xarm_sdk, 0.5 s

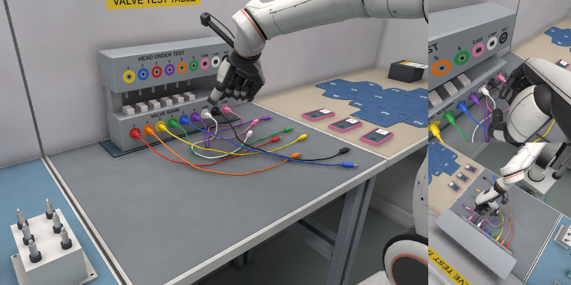R 695 -2 980, 33 33 -89, 56 -82 -10, 12, tips 24 43 155, 25 90 157, 9 62 105, -14 57 94, -30 56 85. Base. Camera -83 460 1312, 77 -45 -45, -50 -87 1
arm.set_servo_cartesian([694.8, -2.2, 979.8, -173.6, -27.0, 31.6])
arm.set_gripper_position(72)
arm.move_thumb(24.4, 43.1, 154.8)
arm.move_index(25.1, 90.4, 156.5)
arm.move_middle(8.5, 61.5, 105.3)
arm.move_ring(-13.9, 57.1, 94.1)
arm.move_little(-30.4, 55.6, 84.6)
base.move(0.0, 0.0, 0.0)

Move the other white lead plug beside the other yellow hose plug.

arm.set_servo_cartesian([696.0, -64.3, 962.8, -170.0, -26.3, 48.9])
arm.set_gripper_position(71)
arm.move_thumb(24.9, 43.3, 154.8)
arm.move_index(25.0, 90.5, 156.5)
arm.move_middle(8.4, 61.6, 105.4)
arm.move_ring(-13.9, 57.1, 94.2)
arm.move_little(-29.8, 55.6, 84.1)
base.move(-0.1, 0.2, 0.0)
